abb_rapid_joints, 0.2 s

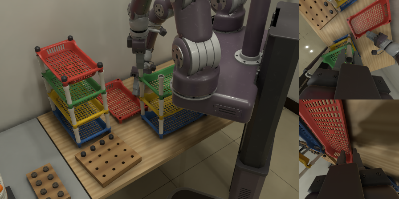R joints 22 94 27 39 46 49 -36, 428 -212 46, -4 60 -80, -44 -73 -52, 25. L joints -44 18 59 67 0 35 63, 349 -89 312, 1 -1 -100, 33 -94 1, 27. Torso joints 944. Base. Camera -115 901 1037, 31 -70 -64, -92 -38 -2
T_ROB_R: MoveAbsJ [22.4,93.8,26.7,38.8,45.5,48.9,-36.0], vmax, fine, tool0;
T_ROB_R: g_MoveTo 24.8;
T_ROB_L: MoveAbsJ [-43.8,18.4,59.4,67.0,0.0,34.6,63.3], vmax, fine, tool0;
T_ROB_L: g_MoveTo 26.6;
Set_torso [944.1];
Set_base [0.0,0.0,0.0];

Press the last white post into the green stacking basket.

T_ROB_R: MoveAbsJ [21.2,96.8,25.6,36.8,46.3,47.9,-35.2], vmax, fine, tool0;
T_ROB_L: MoveAbsJ [-43.8,18.4,59.3,67.0,0.1,34.9,63.2], vmax, fine, tool0;
T_ROB_L: g_MoveTo 33.8;
Set_base [0.1,0.0,0.0];
